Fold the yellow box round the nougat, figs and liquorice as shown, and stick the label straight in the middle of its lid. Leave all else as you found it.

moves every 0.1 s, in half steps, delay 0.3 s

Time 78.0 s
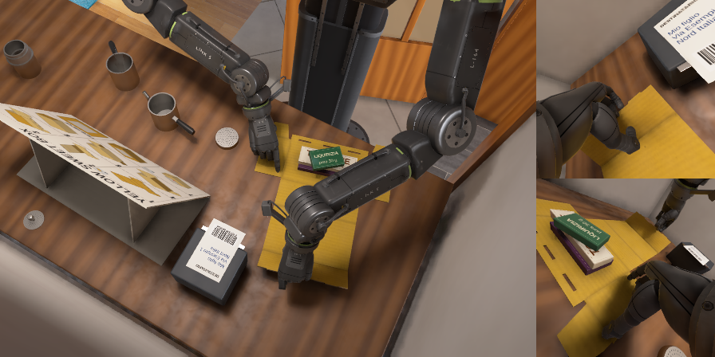C565 R510741378519598503515500401062t513488602i513588604m505537562r492534556l483533550e439678443 L517732305506597523524477594019t513485590i515443588m505463563r492466555l482467550e584675357

L556490481475498505500i498489504
L542492489i498488503
L523496496490500503500
L506500499
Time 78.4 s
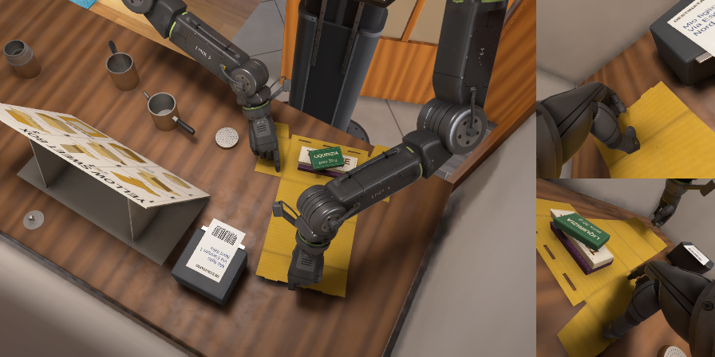C565 R510741378519598503515500401061t513489602i513588604m505537562r492534556l483533550e439678443 L523731302503599512524487596018t513485590i515445590m505463563r492466555l482467550e592676359

hold
Li500499500
hold
hold
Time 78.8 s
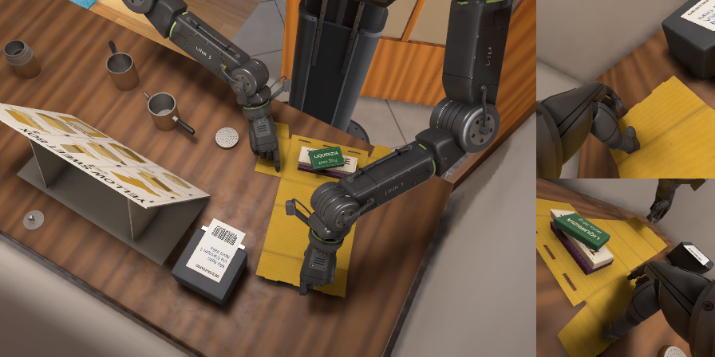C565 R510741378519598503515500401061t513488602i513588604m505537562r492534556l483533550e439678443 L526731301502600508524492597022t513485590i514437591m505463563r492466555l482467550e595677359

hold
L500500500
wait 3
Rt498506501 L500500500t500500501i499499502
Lt501504506i499494508
Lt502512512i499485512
Lt501520512i500481510
Lt499519506i500486504
Lt498513500
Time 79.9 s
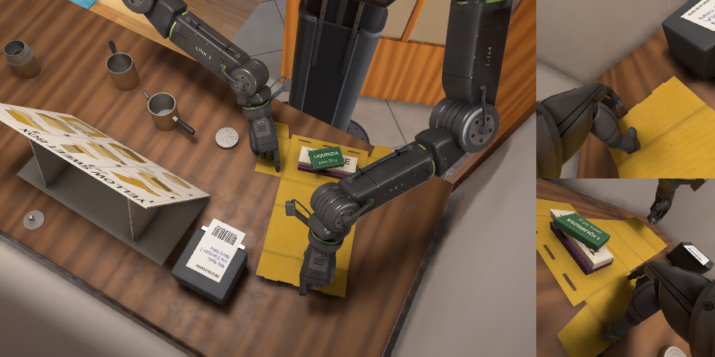C565 R510741378519598503515500401062t513488602i513588604m505537562r492534556l483533550e439678443 L526731301502600508524492597032t514490598i512428600m505463563r492466555l482467550e595677359

Li500496500
hold
hold
L500500500
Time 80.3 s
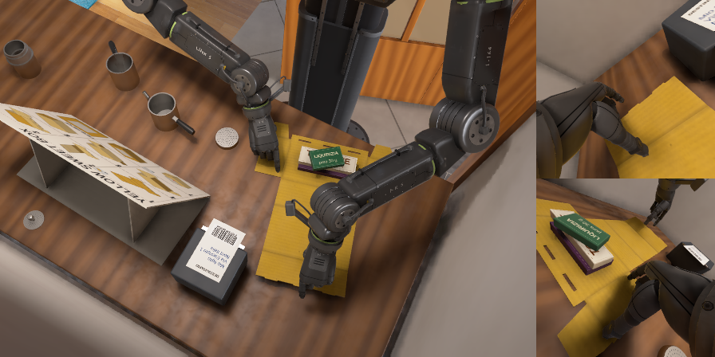C565 R510741378519598503515500401062t513488602i513588604m505537562r492534556l483533550e439678443 L526731301502600508524492597060t513510603i512412604m505463563r492466555l482467550e595677359

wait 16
Le493508509
Le485522525
Le474534539
Le469538546
Le471532541
hold
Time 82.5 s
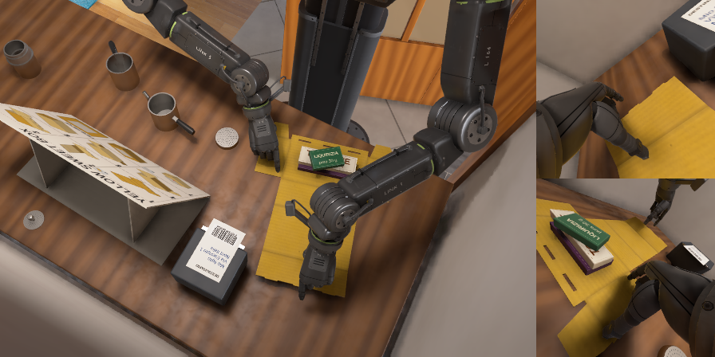C565 R510741378519598503515500401062t513488602i513588604m505537562r492534556l483533550e439678443 L526731301502600508524492597060t513511603i512411604m505463563r492466555l482467550e593680363

hold
hold
hold
hold
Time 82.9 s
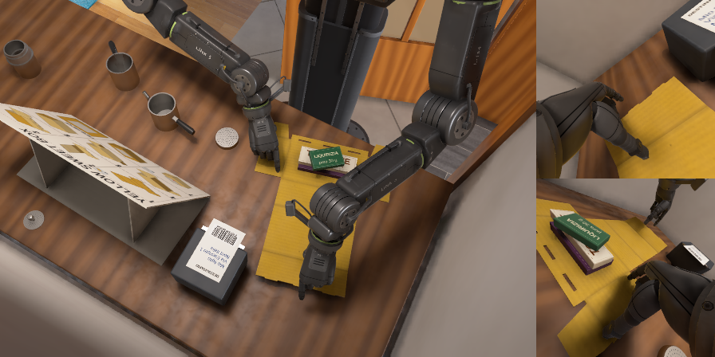C565 R510741378519598503515500401061t513488602i513588604m505537562r492534556l483533550e439678443 L526731301502600508524492597060t513511603i512411604m505463563r492466555l482467550e590684368

Rt498506501
Lt500493501i500506501
L507504496502500499500t500488501i500512501
L513508490t500485501i500515501
L518512487503500498500t500487500i500512500
L520514486t500494500i501506500m500500499
